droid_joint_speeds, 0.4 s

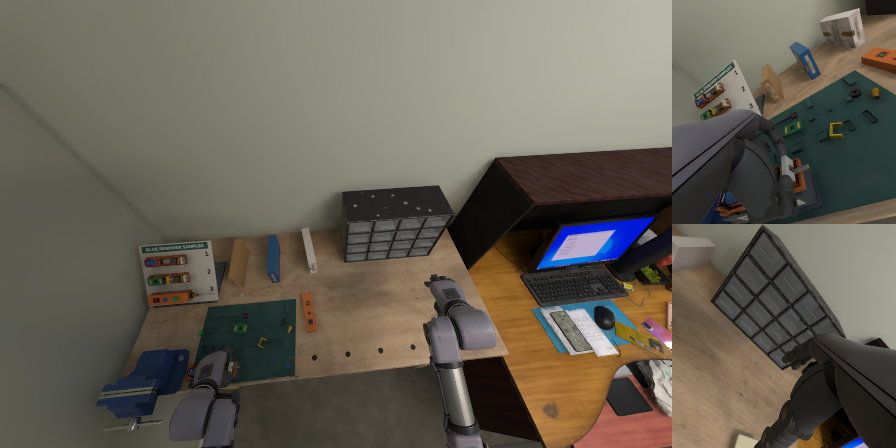R joints -6 6 121 -7 -73 0, 445 -337 1108, 8 -22 -97, 100 -2 9, 96, tips 15 -12 123, 26 105 124, 5 106 125, -16 106 122, -40 102 103. L joints -25 6 109 -7 -46 21, 347 324 958, 5 1 -100, -97 -22 -5, 12, tips 15 -27 108, 22 -63 110, 5 -44 63, -12 -42 56, -28 -40 51. Torso joints 697. Base. Camera 235 -7 1804, 61 -6 -79, -9 -100 0

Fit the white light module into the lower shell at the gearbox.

[0.00, 0.00, 0.00, 0.00, 0.00, 0.00, 0.00, 0.000, 0.000, 0.000, 0.000, 0.000, 0.000, 0.000, 0.000, 0.000, 0.000, 0.000, 0.000, 0.000, 0.000, 0.000, -0.01, 0.01, 0.00, 0.03, 0.01, 0.00, 1.00, 0.000, 0.000, 0.000, 0.000, 0.000, 0.000, 0.000, 0.000, 0.000, 0.000, 0.000, 0.000, 0.000, 0.000, 0.000, 0.000, 0.000, 0.000, 0.000]
